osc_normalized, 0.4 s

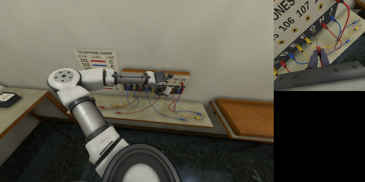R 700 -120 226, 44 -26 -86, -52 -86 0, 13. Base. Camera 250 8 689, 70 7 -71, 10 -99 0

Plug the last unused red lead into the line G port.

[0.039, -0.169, -0.138, -0.008, -0.002, 0.468, 1.00, 0.000, 0.000, 0.000]
